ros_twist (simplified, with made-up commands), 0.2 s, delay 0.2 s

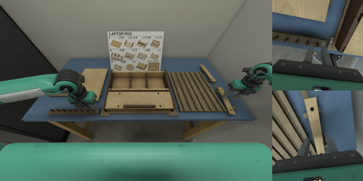R 448 -583 36, 0 0 -100, -20 -98 0, 46. L 368 252 51, 0 0 -100, 0 -100 0, 23. Base. Head 0 52. Camera 129 -1 506, 62 0 -79, 0 -100 0

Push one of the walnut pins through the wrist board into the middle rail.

right_twist: {linear: {x: 0.000, y: 0.000, z: 0.000}, angular: {x: 0.00, y: 0.00, z: 0.00}}
right_gripper: {position: 0.046}
left_twist: {linear: {x: 0.000, y: 0.001, z: -0.054}, angular: {x: 0.00, y: 0.00, z: 0.00}}
left_gripper: {position: 0.023}
cmd_vel: {linear: {x: 0.000, y: 0.000}, angular: {z: 0.00}}
head: {pan: 0.00, tilt: 0.00}
